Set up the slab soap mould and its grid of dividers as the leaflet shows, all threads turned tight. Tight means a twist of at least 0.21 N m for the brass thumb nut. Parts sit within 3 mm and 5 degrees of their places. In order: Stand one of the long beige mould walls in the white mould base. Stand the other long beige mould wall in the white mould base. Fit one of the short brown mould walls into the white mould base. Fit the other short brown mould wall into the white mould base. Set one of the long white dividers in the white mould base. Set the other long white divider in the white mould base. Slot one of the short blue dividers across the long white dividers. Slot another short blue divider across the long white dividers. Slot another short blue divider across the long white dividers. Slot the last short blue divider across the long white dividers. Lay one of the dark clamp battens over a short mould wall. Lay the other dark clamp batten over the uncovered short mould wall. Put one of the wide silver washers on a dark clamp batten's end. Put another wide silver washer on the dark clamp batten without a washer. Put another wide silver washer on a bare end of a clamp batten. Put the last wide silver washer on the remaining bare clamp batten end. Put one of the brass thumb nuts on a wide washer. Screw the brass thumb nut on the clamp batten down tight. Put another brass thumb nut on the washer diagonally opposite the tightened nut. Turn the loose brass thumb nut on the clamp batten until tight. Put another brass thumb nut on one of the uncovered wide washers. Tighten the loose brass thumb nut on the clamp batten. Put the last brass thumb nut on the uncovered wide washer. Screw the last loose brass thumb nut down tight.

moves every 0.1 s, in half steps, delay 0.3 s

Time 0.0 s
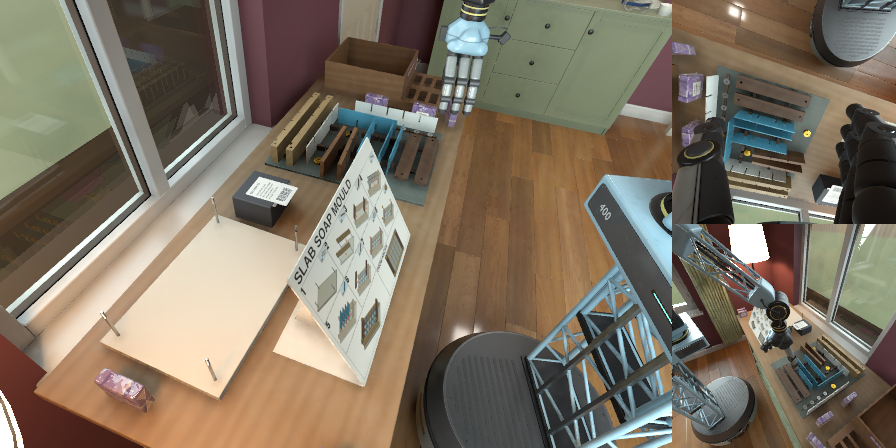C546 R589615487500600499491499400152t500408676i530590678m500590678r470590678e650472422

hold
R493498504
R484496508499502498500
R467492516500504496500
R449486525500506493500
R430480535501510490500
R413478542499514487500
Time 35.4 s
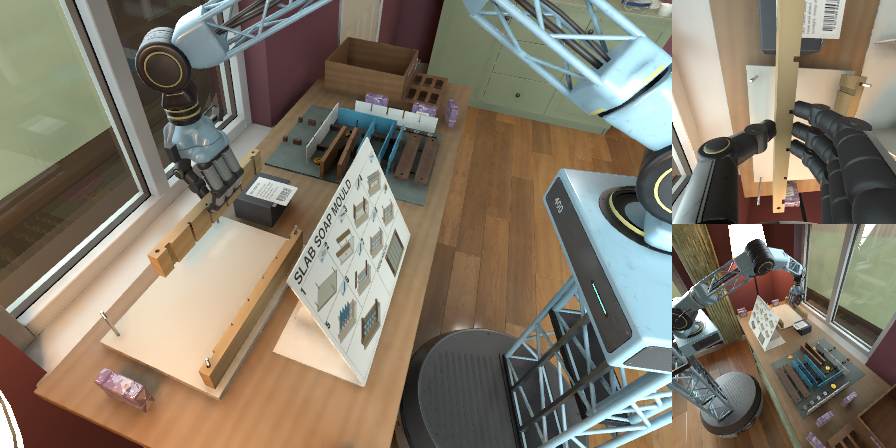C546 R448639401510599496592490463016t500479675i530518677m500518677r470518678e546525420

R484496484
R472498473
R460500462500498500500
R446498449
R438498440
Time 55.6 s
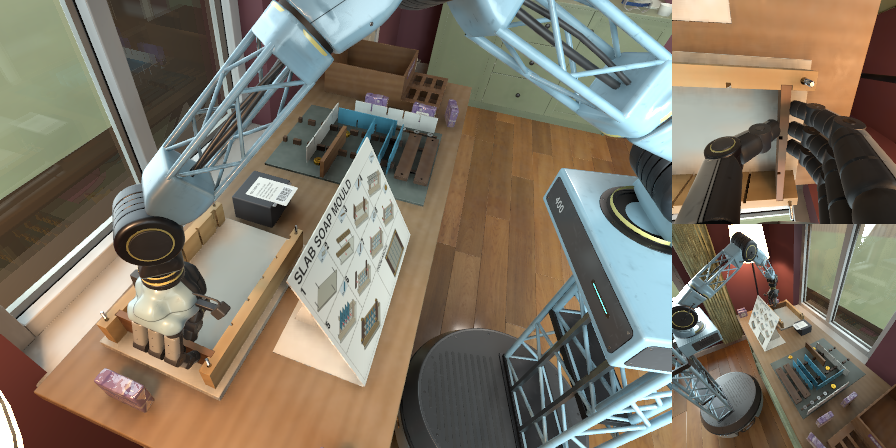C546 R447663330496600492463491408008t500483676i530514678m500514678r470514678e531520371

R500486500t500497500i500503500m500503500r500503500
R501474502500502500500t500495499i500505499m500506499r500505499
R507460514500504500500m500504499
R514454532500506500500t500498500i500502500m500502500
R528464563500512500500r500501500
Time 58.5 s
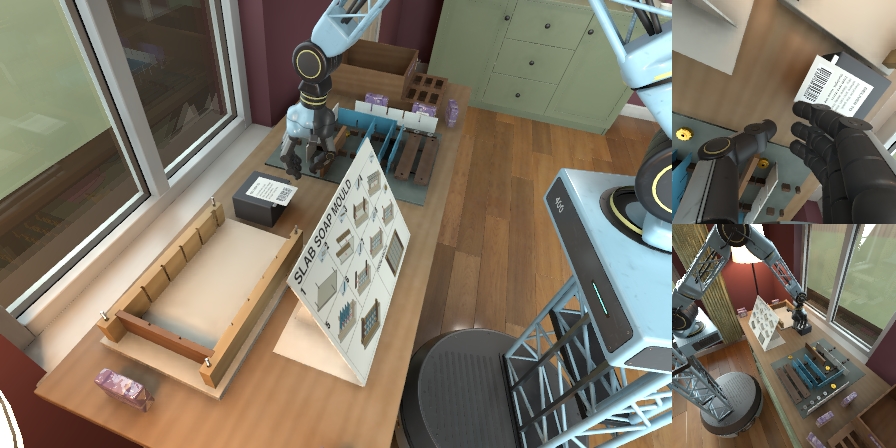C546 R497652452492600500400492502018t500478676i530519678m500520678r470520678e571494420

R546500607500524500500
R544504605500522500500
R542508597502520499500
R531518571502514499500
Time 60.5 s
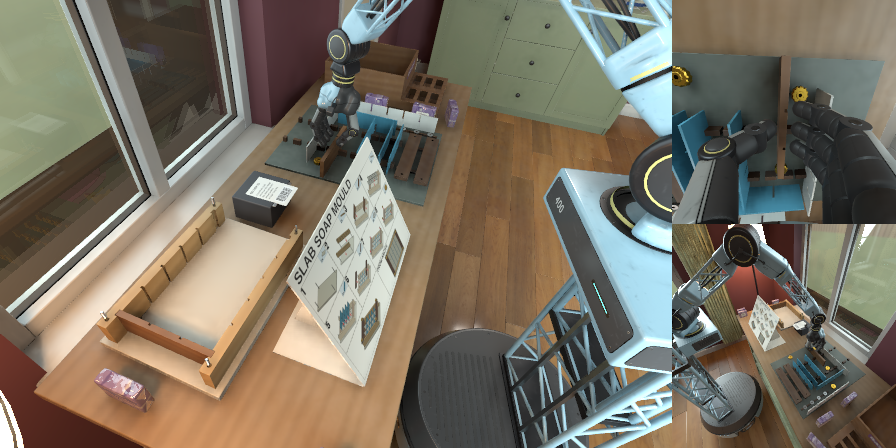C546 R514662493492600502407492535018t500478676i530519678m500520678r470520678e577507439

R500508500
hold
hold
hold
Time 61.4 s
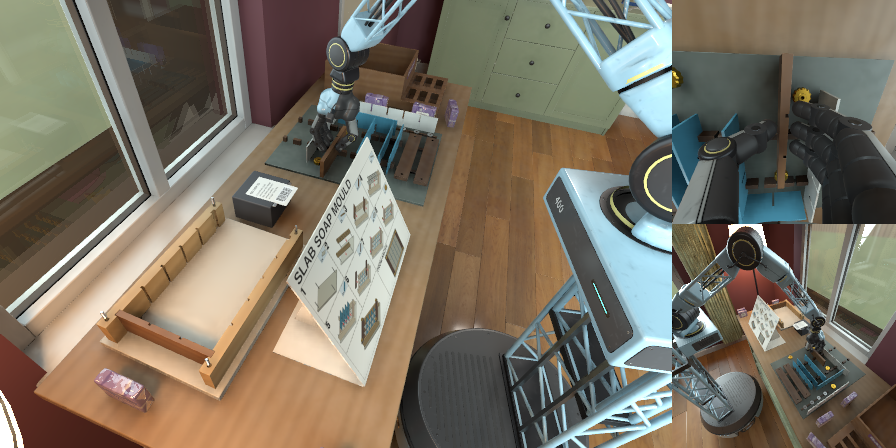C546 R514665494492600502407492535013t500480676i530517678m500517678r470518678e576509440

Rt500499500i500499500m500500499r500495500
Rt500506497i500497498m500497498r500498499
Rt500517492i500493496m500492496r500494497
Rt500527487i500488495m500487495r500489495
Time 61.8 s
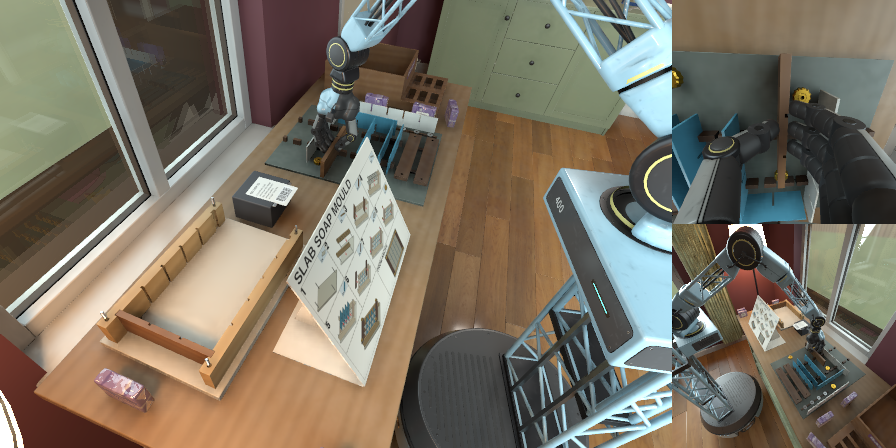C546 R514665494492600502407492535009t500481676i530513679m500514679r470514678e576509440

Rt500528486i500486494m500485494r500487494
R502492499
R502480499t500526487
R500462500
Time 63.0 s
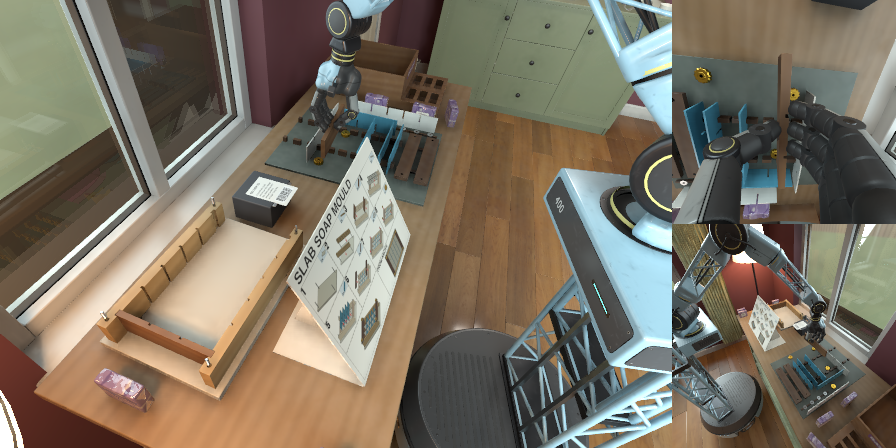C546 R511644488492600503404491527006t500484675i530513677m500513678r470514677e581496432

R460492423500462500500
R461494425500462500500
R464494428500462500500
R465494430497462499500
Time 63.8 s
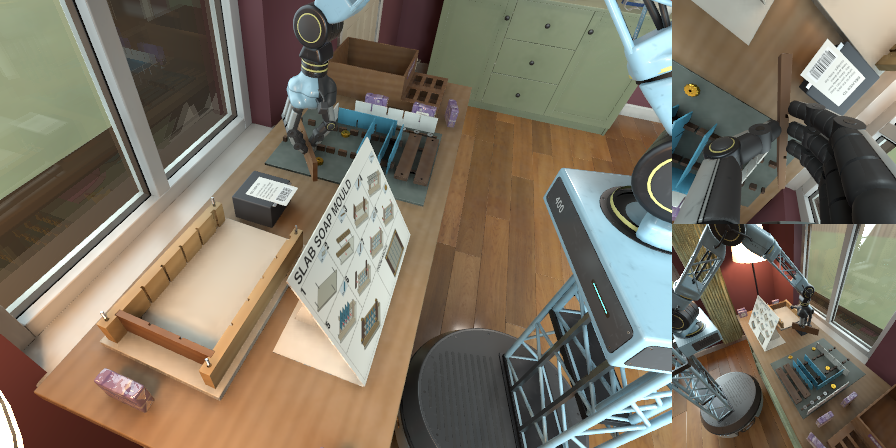C546 R494639454493600497405492469006t500484675i530513677m500513678r470514677e577491422

R464494433500462500500
R463494431500462500500
R464492428498462501500
R462494426498464501500
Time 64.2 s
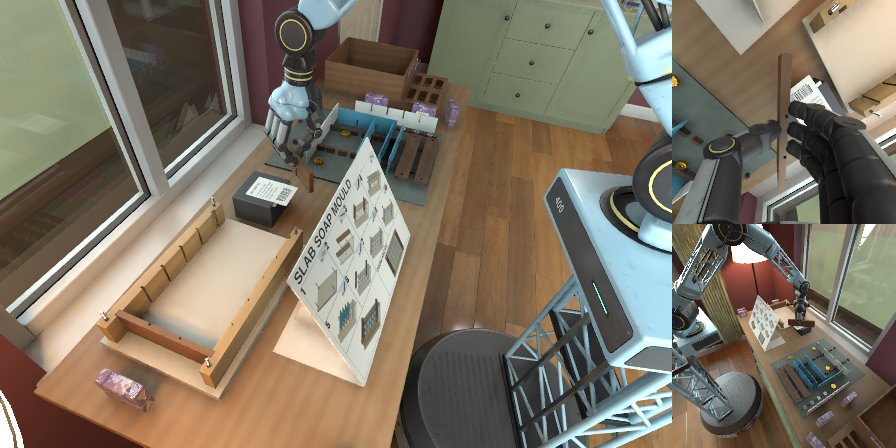C546 R486638439494600496417492445006t500484675i530513677m500513678r470514677e574491419

R461494425500464500500
R457494418500462500500
R456496414500462500500
R457506415500464500500e465524487
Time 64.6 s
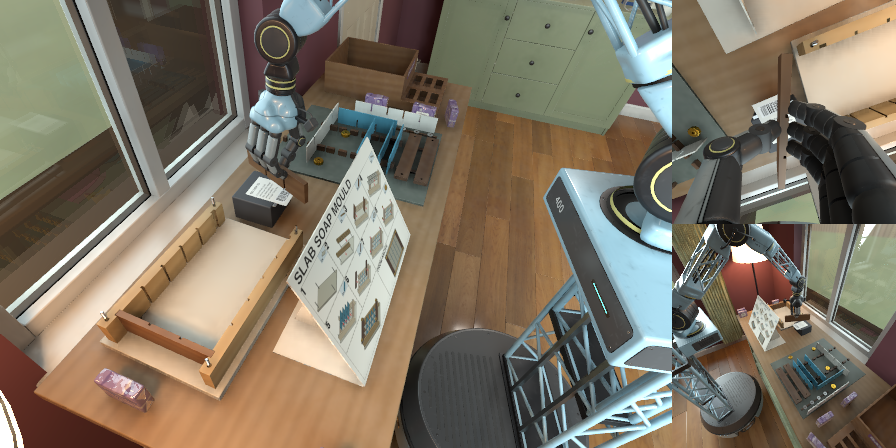C546 R479637424495600494435492425006t500484675i530513677m500513678r470514677e570492416

R458524420500468500500
R467540440499476498500
R483544471500488500500
R497536492498496501500t500525487r500486494
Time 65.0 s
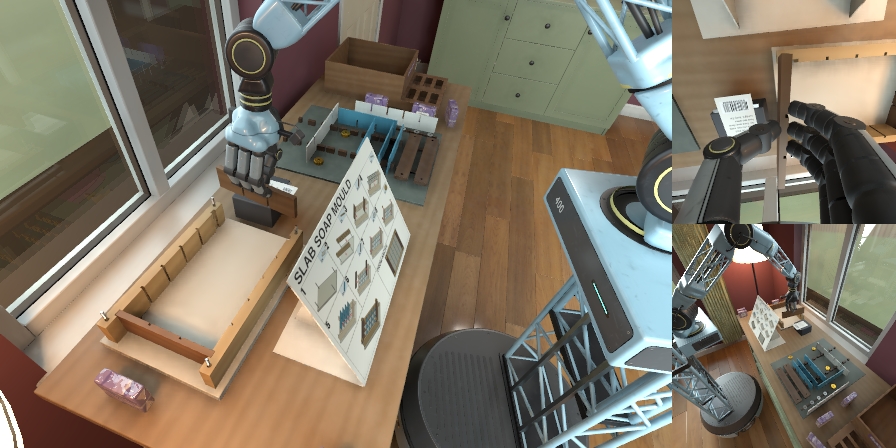C546 R470638406497600493457492410006t500484675i530513677m500513678r470514677e562497412

R503522501
R502510503
hold
hold
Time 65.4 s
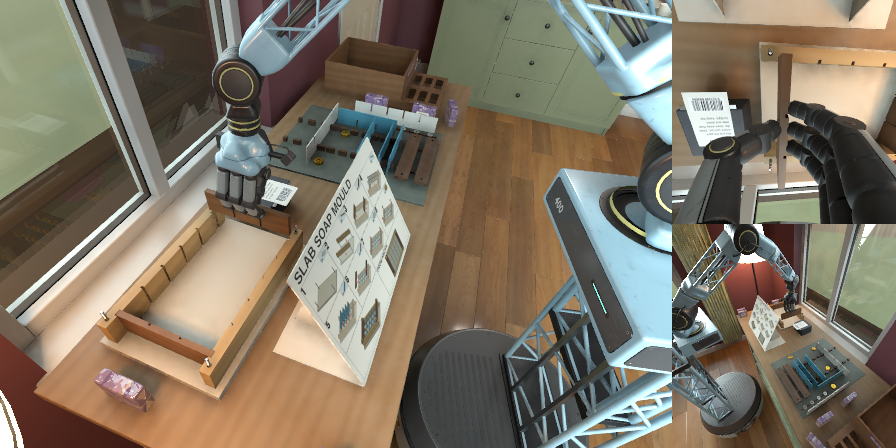C546 R468645402498600492462492408006t500484675i530513677m500513678r470514677e558501412

hold
R500500500
hold
R500502500498502501500
R500502500497502502500
R502504499
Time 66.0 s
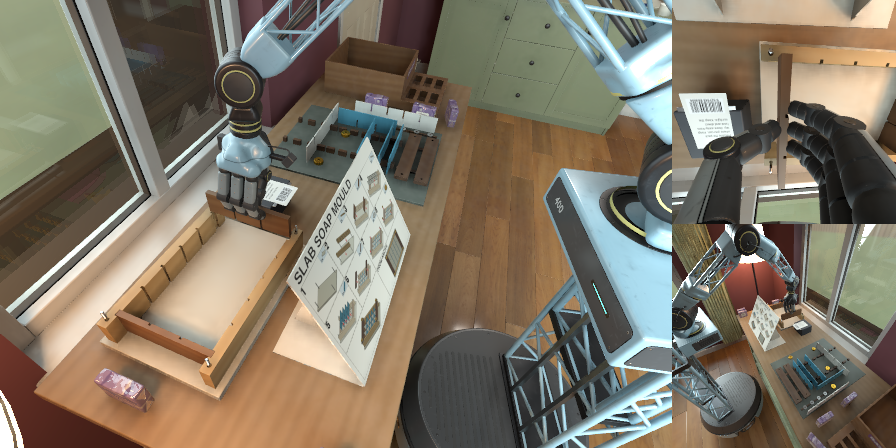C546 R468646403498600492462492408006t500484675i530513677m500513678r470514677e558502413

R502506499
R499510498
R499510498
R500512500
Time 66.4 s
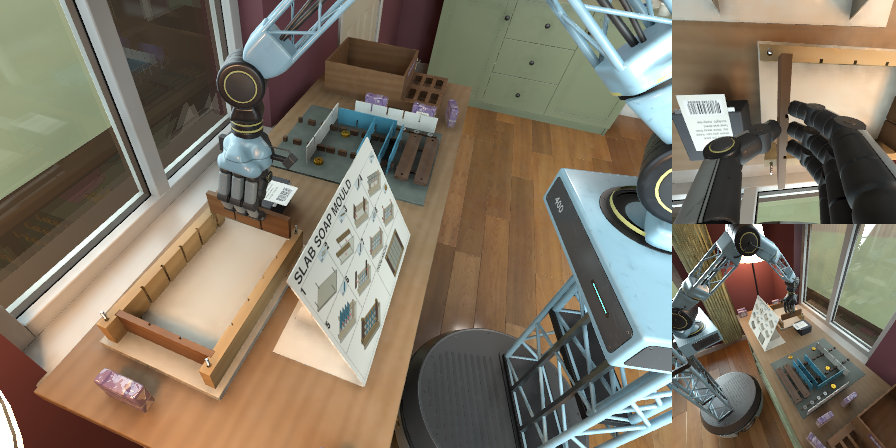C546 R468647402497599490461490408006t500484675i530513677m500513678r470514677e558503414

R500512500
R500512500
R500510500
R501510502
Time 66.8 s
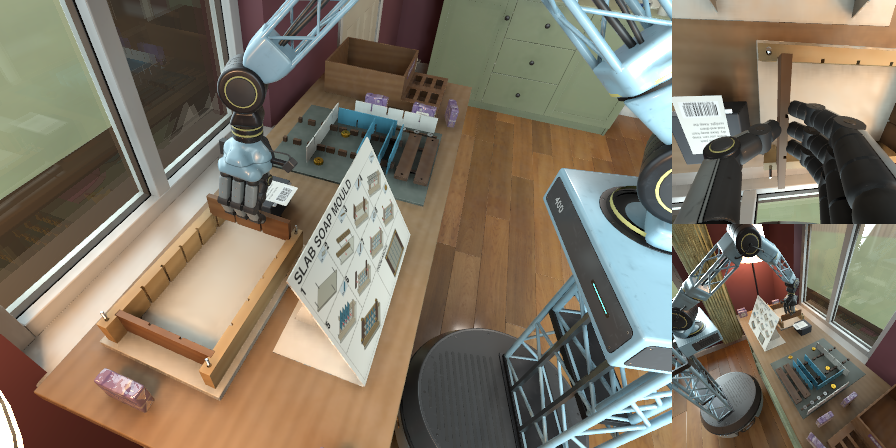C546 R468650402497599490461490408006t500484675i530513677m500513678r470514677e557504414

R501510502
R500512500
R500512500
R500512500
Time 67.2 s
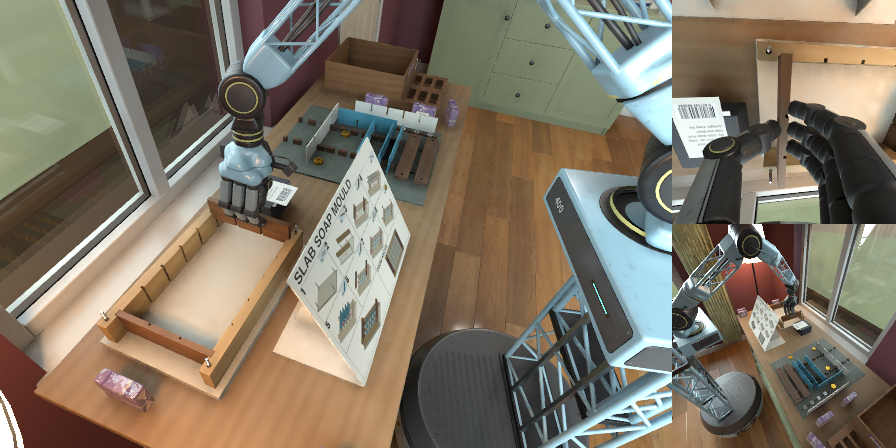C546 R468652403497599490461490408006t500484675i530513677m500513678r470514677e556506414

R500510500
R500510500
R500512500
R500512500
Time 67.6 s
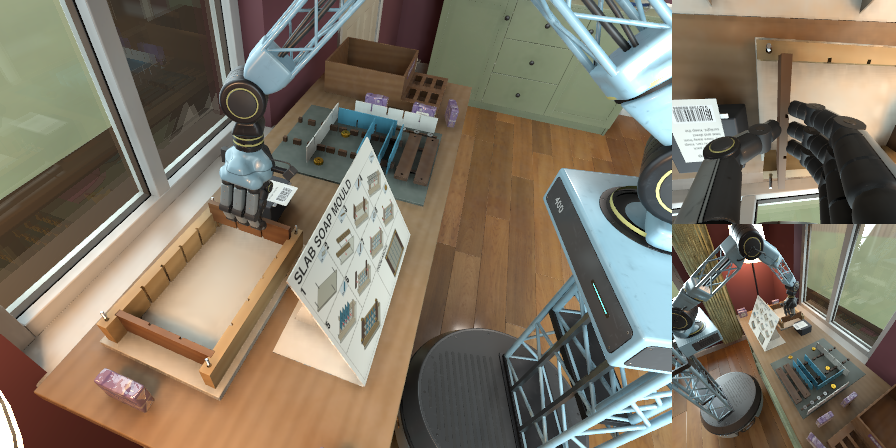C546 R468655402497599490461490408006t500484675i530513677m500513678r470514677e555507415

R500510500
R500510500
R502510499
R502512499
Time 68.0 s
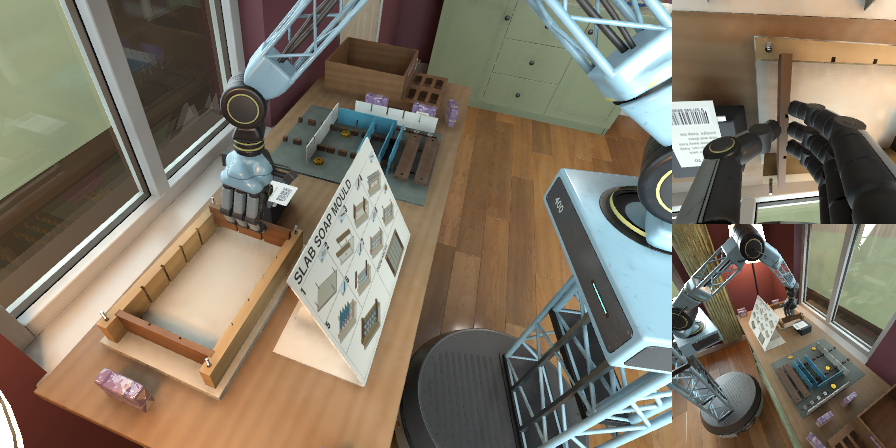C546 R468657402497599490461490408006t500484675i530513677m500513678r470514677e554508415

R500512500
R500512500
R500510500
R500510500t500525488m500486495r500485493
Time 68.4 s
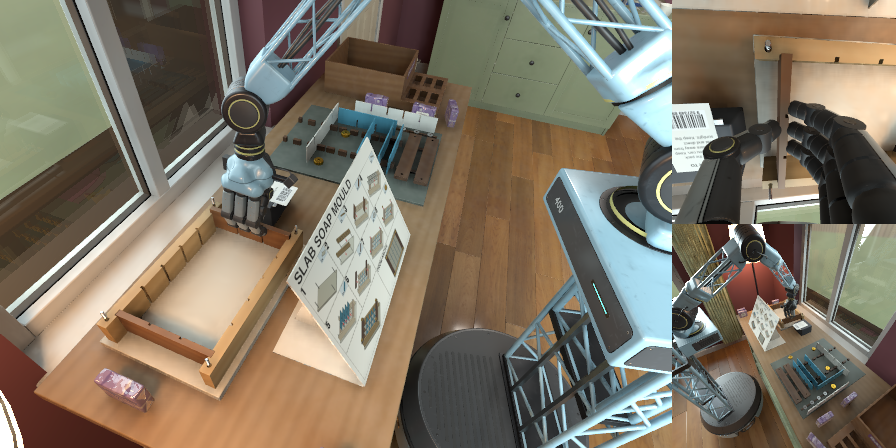C546 R468660402497599490461490408006t500484675i530513677m500513678r470514677e553510415

R500512500
R500512500
R500508500
R500500500
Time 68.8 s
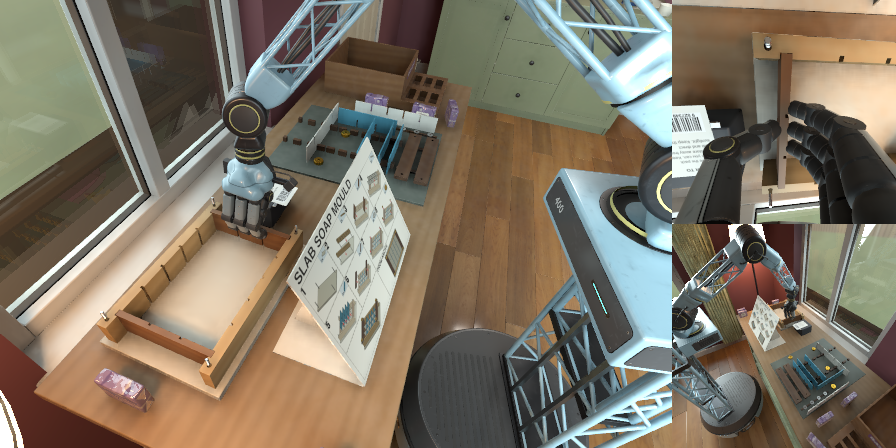C546 R468662402497599490461490408006t500484675i530513677m500513678r470514677e552511415

hold
hold
hold
hold
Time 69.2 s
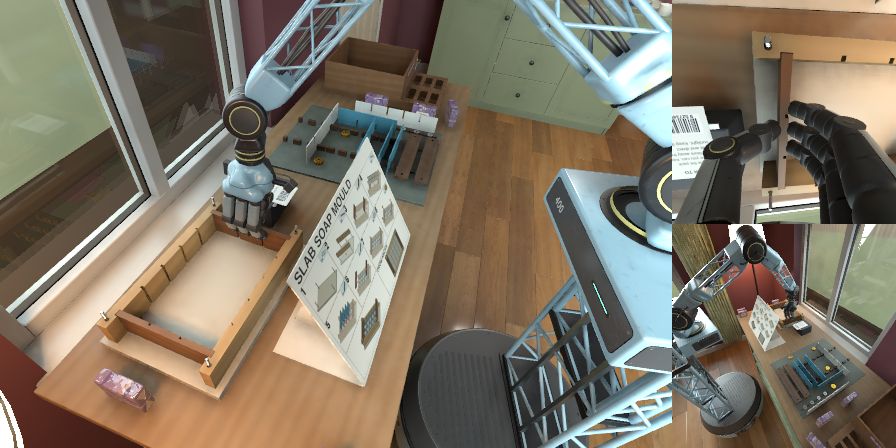C546 R468662402497599490461490408006t500484675i530513677m500513678r470514677e552512415

hold
Rt500516493i500491497m500491497r500491496
R500502500t500503499i500498499m500498499r500498499
Rt500499500i500501500m500501500r500501500
R500500500
Rt500499500i500501500m500501500r500501500
R500496500
R502486499t500497500i500503500m500503500r500503500
R501474502
R505462514500504500500r500502500
R511456531500508500500i500502500m500502500
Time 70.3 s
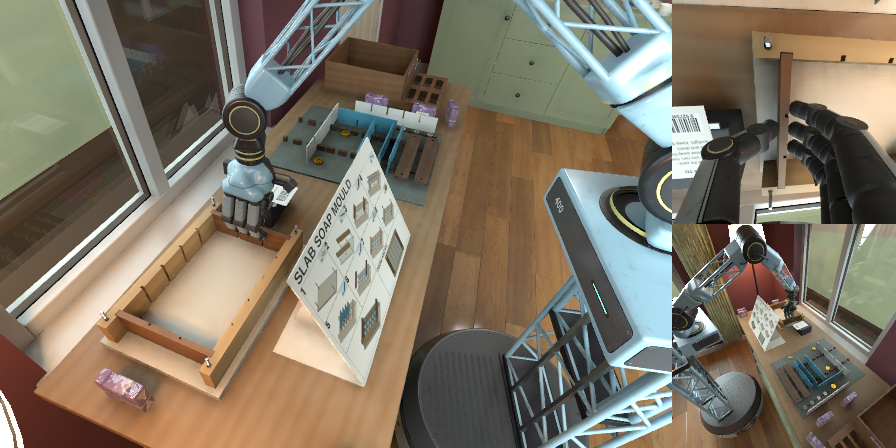C546 R468661402497599490461490408012t500481676i530516678m500516678r470517678e552511415

R523464562500518500500i500502500r500501500
R530480588500524500500t500499500
R533492606500530500500m500501500
R535496609500534500500
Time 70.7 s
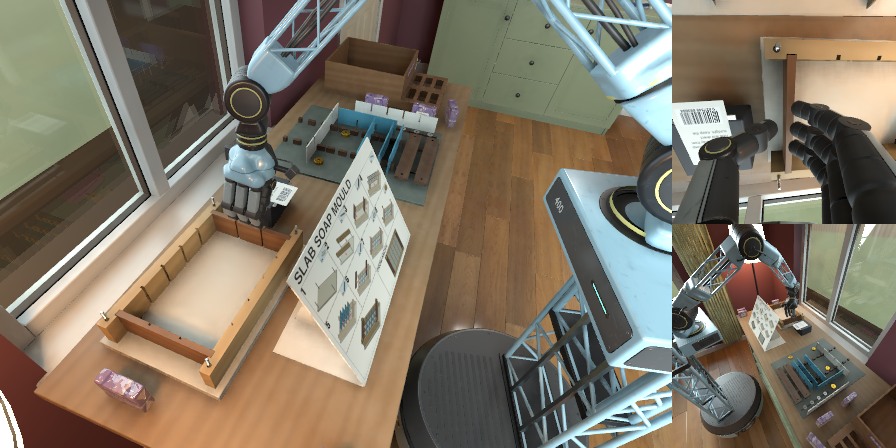C546 R470653409496600491455490411016t500479676i530518678m500519678r470519678e557505416

R536498606500538500500
R536498604500538500500
R534498600500538500500
R533498599500538500500
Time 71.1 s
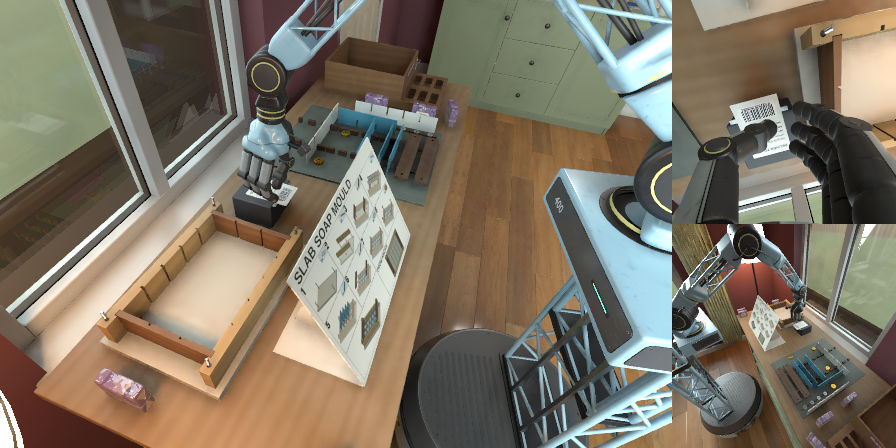C546 R477652431494599492435490424018t500478676i530519678m500520678r470519678e564504424

R532498594500538500500
R531500592500538500500
R530500591500538500500
R530498591500538500500
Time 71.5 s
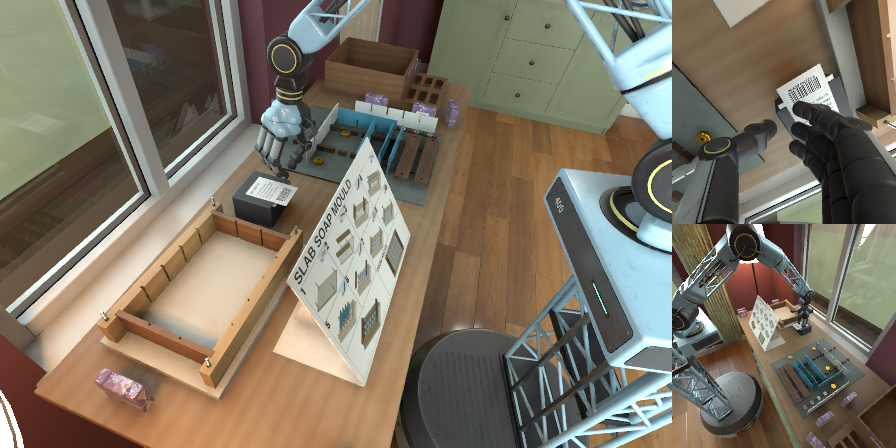C546 R484652452492599494417490445018t500478676i530519678m500520678r470519678e570504429

R530498591501538502500
R531498592501538502500
R531498592500538500500
R533498596500540500500
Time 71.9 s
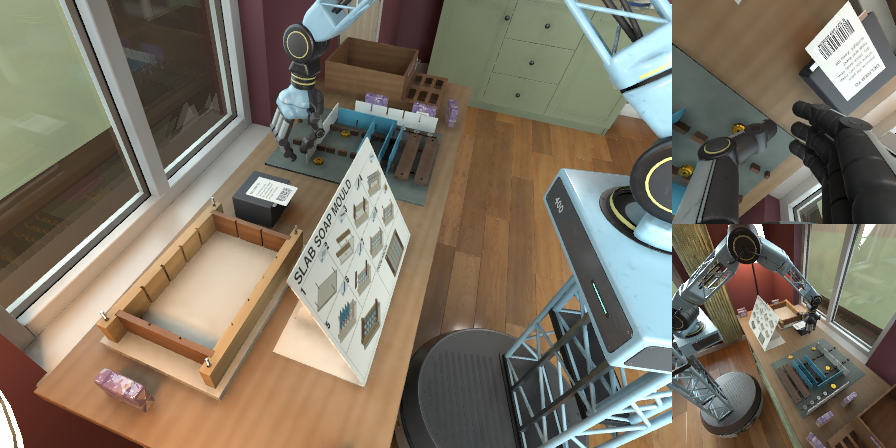C546 R490652471490599496405489470018t500478676i530519678m500520678r470519678e573505434

R533498599502538499500
R535498602502538499500
R534500605501536502500
R536500606501536502500
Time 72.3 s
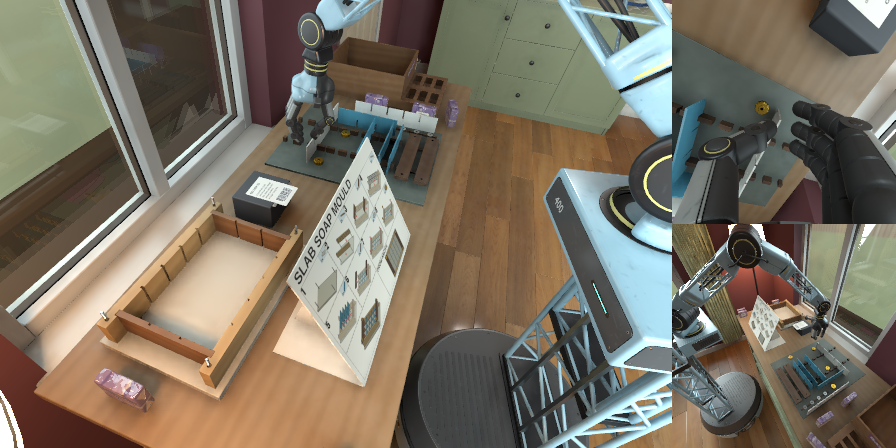C546 R496651491490599499401489498018t500478676i530519678m500520678r470519678e575509439

R536502604502532499500
R532508594502528499500
R523518569501518502500
R514524542501512502500
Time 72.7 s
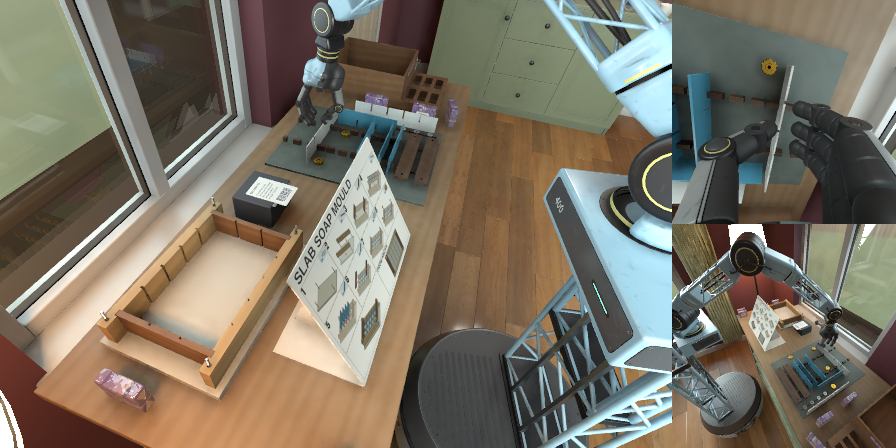C546 R503651514490599502403490523018t500478676i530519678m500520678r470519678e577515446

R507522517
R499514503
R500506500
hold
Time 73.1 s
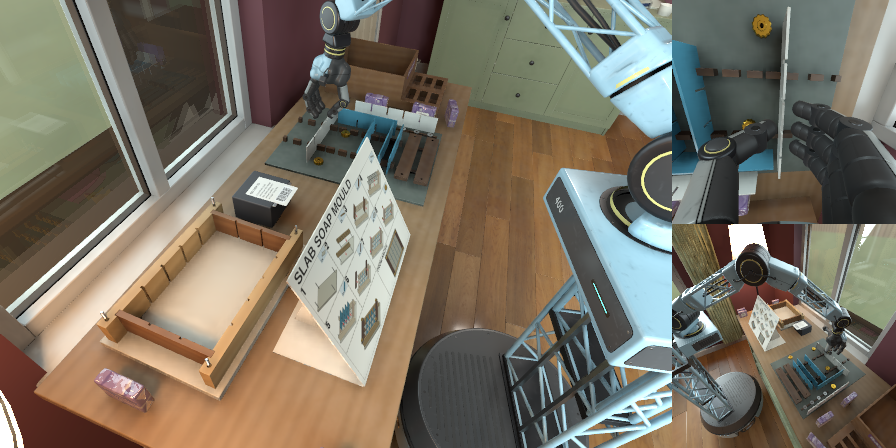C546 R506656524490599503406489533018t500478676i530519678m500520678r470519678e577522450

hold
hold
R499506498t500503500i500497500m500496500r500497500
R497514499i500499500m500498500r500499500
R497518499499500498500t500511496i500494498m500494498r500495498
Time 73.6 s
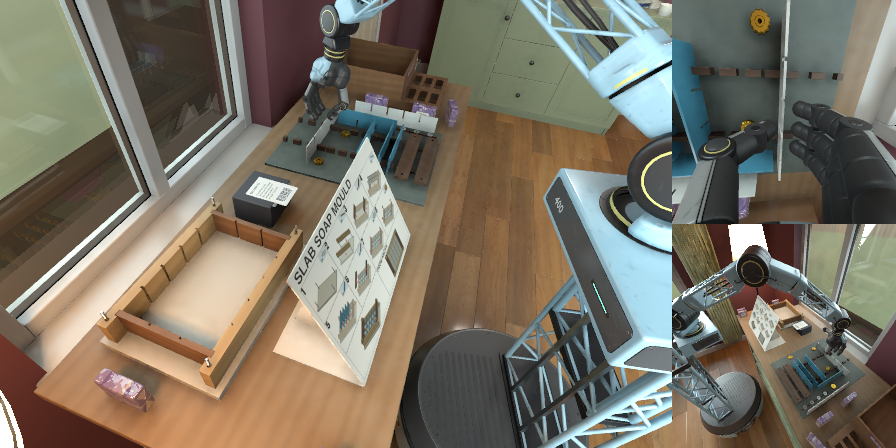C546 R506657524490599503406489533018t500478676i530519678m500520678r470519678e577522450

R497518499t500501500i500498500m500498500r500498500
R499522498t500504498i500498499m500497499r500498499
R502526499t500510496i500495498m500494498r500495498
R500524500t500498502i500500501m500501501r500500501
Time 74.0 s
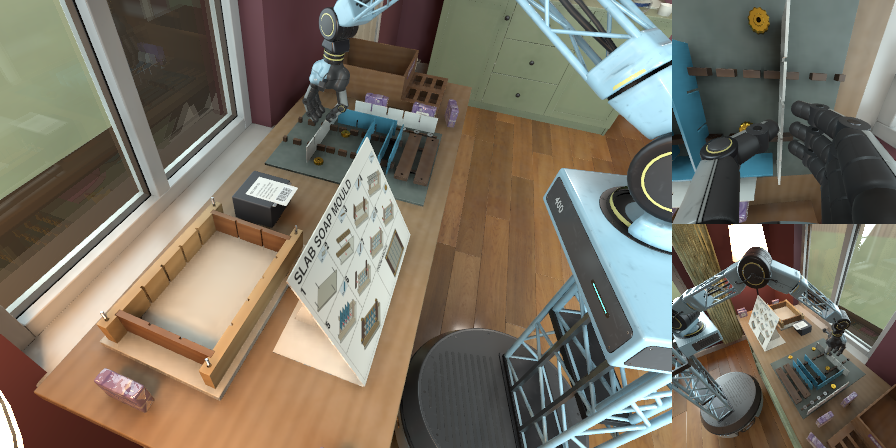C546 R506659524490599503406490533008t500484674i530516677m500516677r470516677e576524451

R500518500t500501500i500499500m500499500r500500501
R500510500t500493503i500503502m500503501r500503502
R500506500m500502501r500501501
Rt500496502
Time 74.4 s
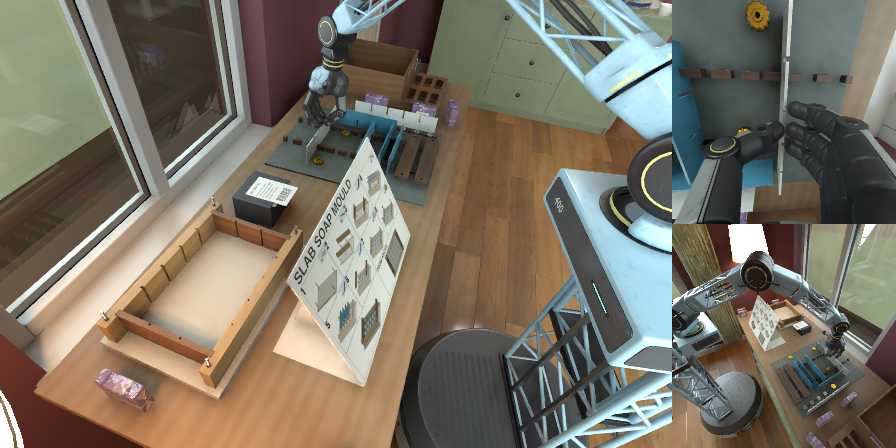C546 R506664524490600503406490533003t500487674i530514677m500513677r470514677e575527452

hold
hold
hold
hold
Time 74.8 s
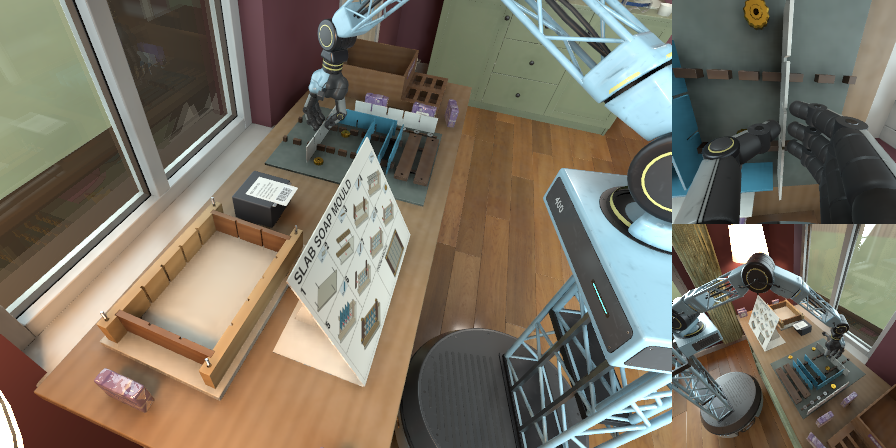C546 R506666524490599503406490533009t500483676i530516678m500515678r470516678e575528452

hold
hold
Rt500503500i500497500m500497500r500497500
Rt500505500i500495500m500494500r500495500
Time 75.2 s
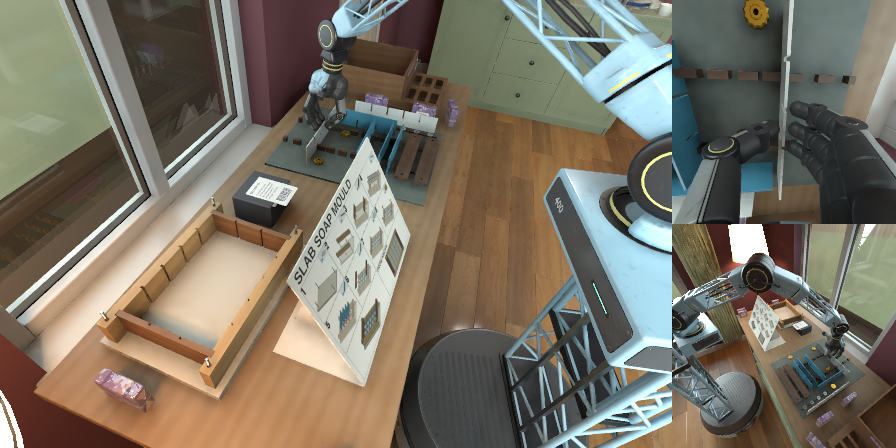C546 R506666524490599503406490533010t500482676i530516678m500515678r470516678e575528452

Rt500505500i500495500r500495500
Rt500505500i500495500m500494500r500494500
R500496500t500502499m500498499r500497499
R502486499t500512494i500494497m500493496r500495497
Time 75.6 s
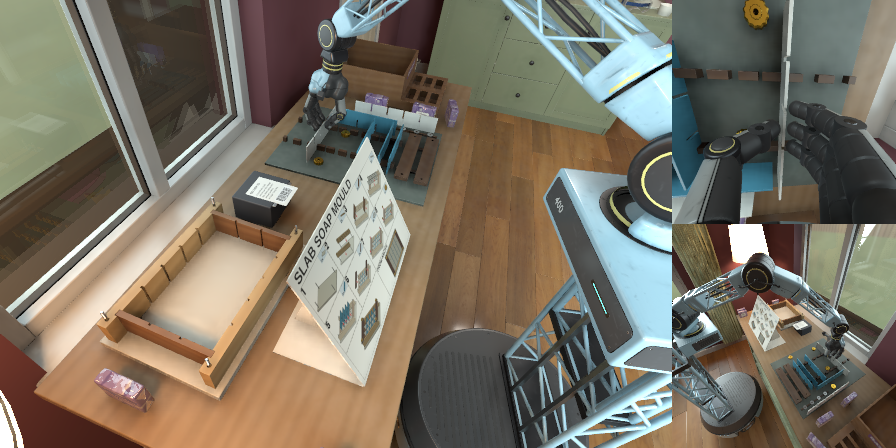C546 R506666524490599503406490533004t500485676i530513678m500512678r470513678e575528452

R502470499t500522489i500490495m500489495r500490495
R500450500t500527485i500487493m500486493r500487494
R499434496e515460487
R495422482i500487494m500485494e514450478
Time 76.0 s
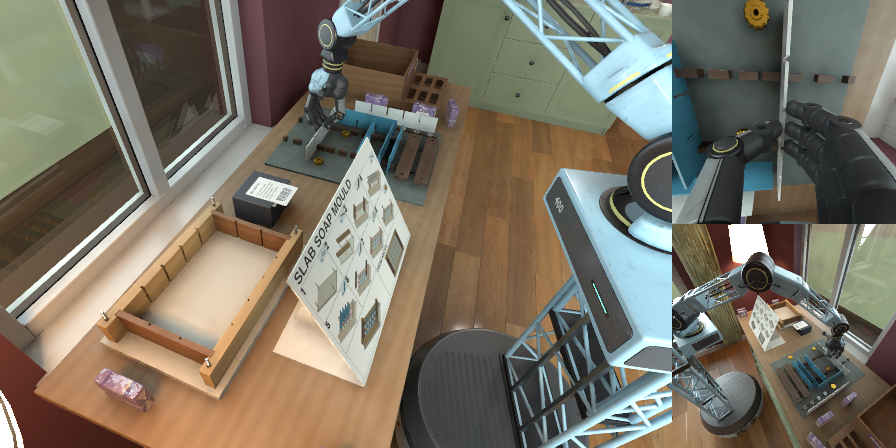C546 R506664524490599503406490533000t500487676i530509678m500510678r470510678e575526452

R489422462r500486494e506442467
R476446429e494442456
R469474405e485446450
R467490394e479454447
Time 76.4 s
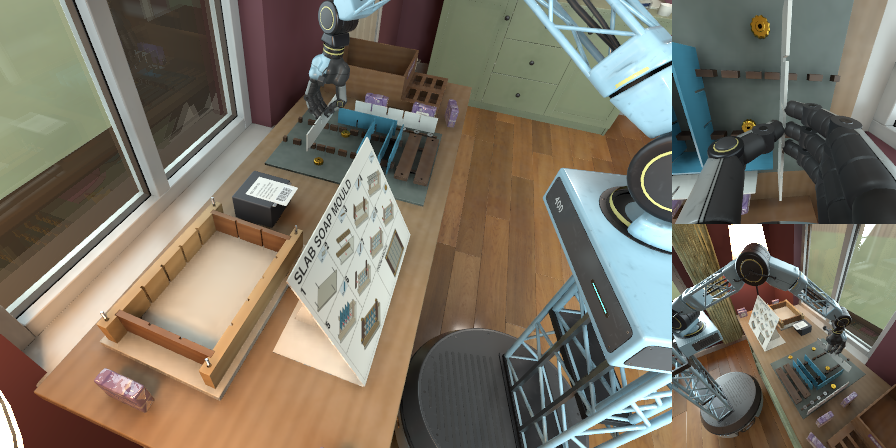C546 R505650522490599503406490533000t500488675i530509677m500509678r470510677e578516447

R467494394e479458447
R466494393500502500500e479462447
R466494393
R468494391
